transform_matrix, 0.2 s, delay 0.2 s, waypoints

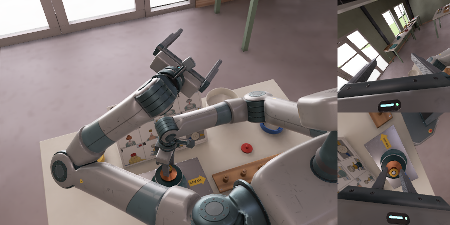R 499 159 956, 0 0 -100, -71 71 0, 44. L 506 54 1521, 61 -77 -21, -76 -49 -41, 128. Camera -117 435 2130, 58 -26 -77, -43 -90 -2
right matrix: -0.708 -0.706 -0.003 0.499 -0.706 0.708 -0.002 0.159 0.004 0.000 -1.000 0.956; gripper: 0.044
left matrix: -0.216 -0.764 0.608 0.506 -0.408 -0.495 -0.767 0.054 0.887 -0.414 -0.205 1.521; gripper: 0.128

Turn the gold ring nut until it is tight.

right matrix: 0.230 -0.973 -0.005 0.499 -0.973 -0.230 0.000 0.159 -0.001 0.005 -1.000 0.957
left matrix: -0.216 -0.764 0.608 0.506 -0.409 -0.495 -0.767 0.055 0.886 -0.415 -0.205 1.521
